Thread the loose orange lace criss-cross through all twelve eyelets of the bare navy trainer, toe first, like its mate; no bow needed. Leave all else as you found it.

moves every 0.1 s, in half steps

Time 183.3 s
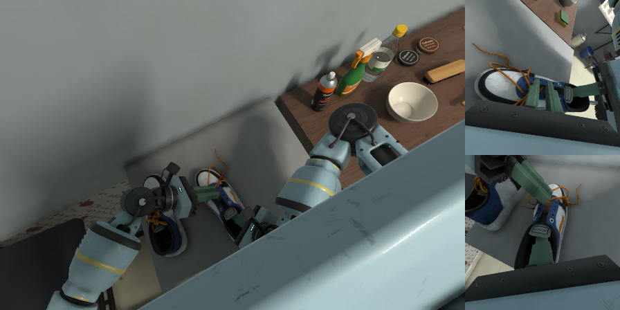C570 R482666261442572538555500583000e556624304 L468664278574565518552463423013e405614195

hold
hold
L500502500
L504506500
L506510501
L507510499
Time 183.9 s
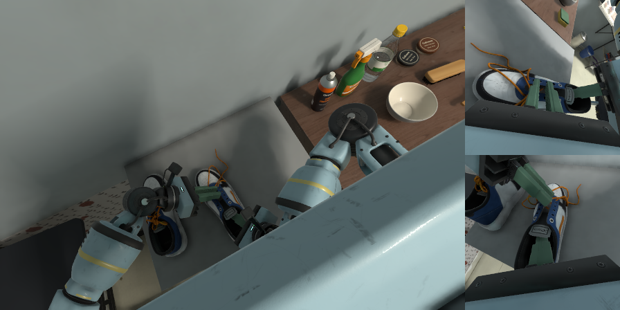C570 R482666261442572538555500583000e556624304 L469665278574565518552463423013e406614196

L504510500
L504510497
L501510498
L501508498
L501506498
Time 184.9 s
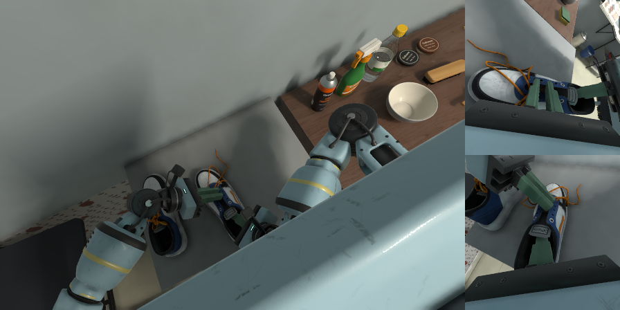C570 R482666261442572538555500583000e556624304 L470668277574565518552463423013e406616196

hold
hold
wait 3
L501502498500500500496
hold
hold
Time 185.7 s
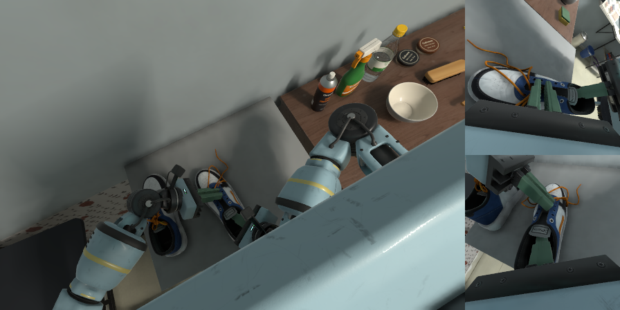C570 R482666261442572538555500583000e556624304 L470668277574565518552463423008e406616196

L500504500
L501504498498500499495
hold
hold
hold
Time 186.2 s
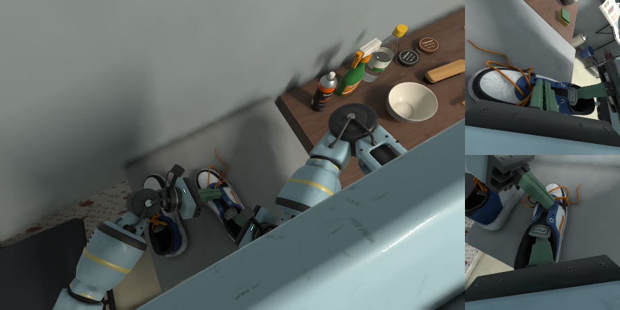C570 R482666261442572538555500583000e556624304 L470668278574564518552463423003e406616196

hold
L502506496499500502490
hold
hold
hold
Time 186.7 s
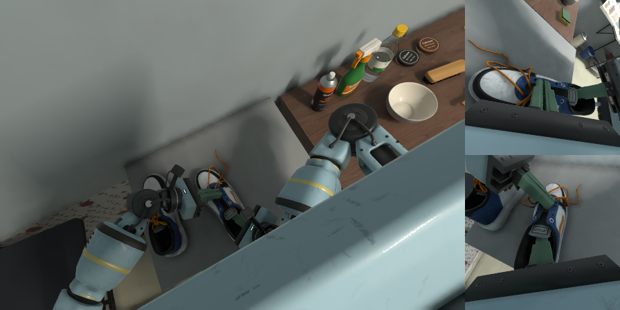C570 R482666261442572538555500583000e556624304 L470668277574565519552463423002e406616196

hold
hold
hold
hold
R502508496 L499500497501498494500
R505518496 L496496498507494486500
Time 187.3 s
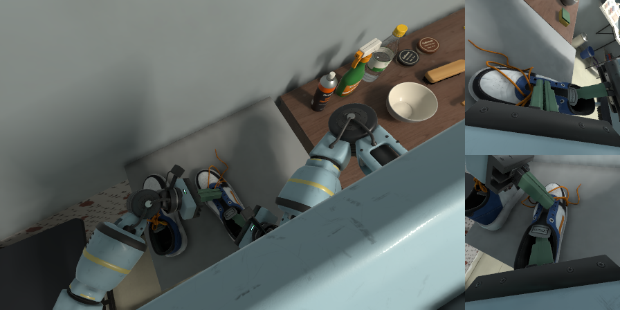C570 R482667260442572538556500583000e556625304 L470668277575564519552463423002e406617195

R503516495 L496492500514488478500
L494490504517486475500
L495490504516488477500
R503508495 L498488508512490481500
R509502487 L502486510
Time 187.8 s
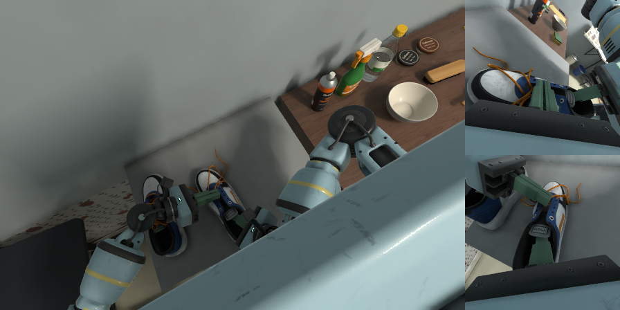C570 R482668260442571539556500583000e556625304 L470666277583545534552462424002e404627186

R515498479 L504484513
R514496482 L506488510497504505500
L505490507495506509500
L503494504496502507500
hold
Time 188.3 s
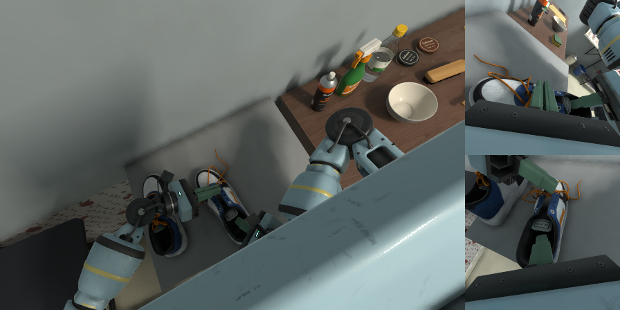C570 R485667257442572539555500583000e555626303 L471663280582547532552462423002e405624189

hold
hold
R499484502
R495464504
R484442514e490460511
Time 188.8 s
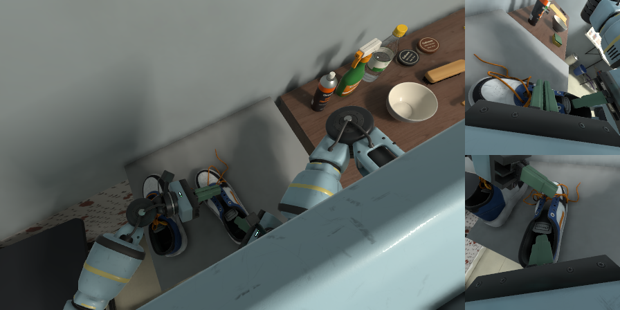C570 R484663258442572539555500583000e555625303 L471663280582548532552462424002e405623189

R476434526498500499516e495448513
R496448543493504492500
R528472559488508485500
R553488572486512479500
R556494579484512478500
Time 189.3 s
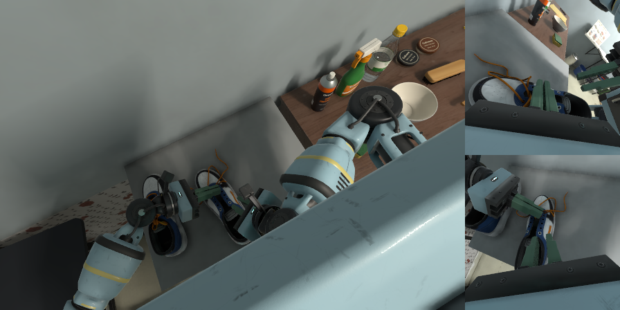C570 R487652270451580536560500580016e565614309 L471663280582548532552462424002e405623189

R527502579486516484500
R491510579489520487500e524486506
R471518582491522491500e502492501
R466526588493522492500e496500500
R467534591493522492500
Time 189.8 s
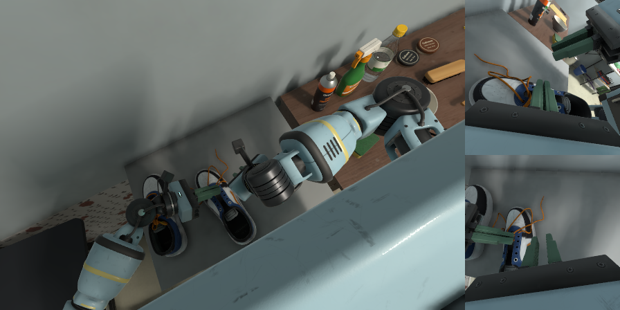C570 R486656292467588534573501568016e572611310 L471663280582548532552462424002e405623189

R469538587493522492500
R470540575494520495500
R473546561494518495500
R469554543494512495500
R459562526496506495500
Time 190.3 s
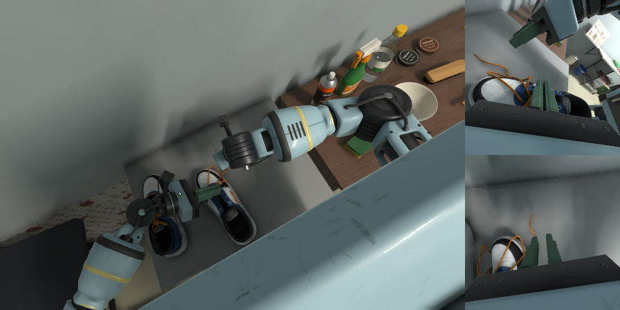C570 R478667310479593531583500555016e565616308 L471663280582548532552462424002e405623189

R450574510495504497500
R447576502496502498500
R465552498498500499500
R486518497500500500500
hold
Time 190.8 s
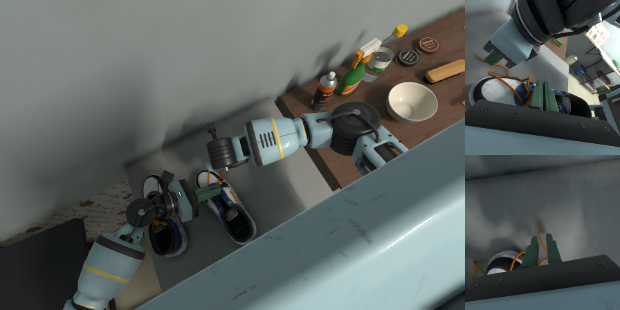C570 R468681312482594529585500553016e555623304 L471663280582548532552462424002e405623189

hold
hold
R499506497498500499500
R498510495495500497500
R498510495493500496500
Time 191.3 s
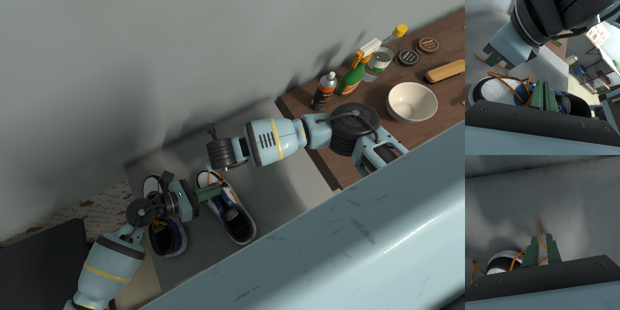C570 R468682311482595527585501553016e554623304 L471663280582548532552462424002e405623189

R498510495494500495500
R500512496494500495500e490496497
R499512497
R500510500
R500512500
